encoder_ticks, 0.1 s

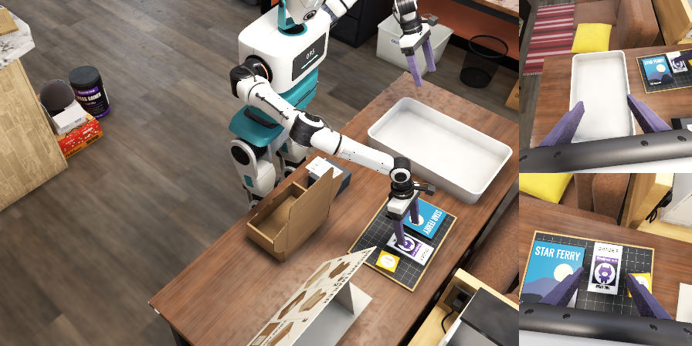R joints 95 18 -120 47 -76 55 27, 709 -222 93, 34 0 -94, 1 -100 0, 92. L joints 147 45 -124 114 -78 70 61, 495 210 357, 50 0 -86, 0 -100 0, 92. Torso joints 395. Base. Camera 866 -1209 1408, -40 51 -76, 79 61 0
3129,2256,684,2581,1186,2679,2359,92,3724,2563,641,3348,1164,2849,2745,92,395,0,0,2048

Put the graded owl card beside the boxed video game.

3109,2239,692,2537,1191,2674,2337,92,3724,2563,642,3348,1165,2849,2744,92,395,0,0,2048
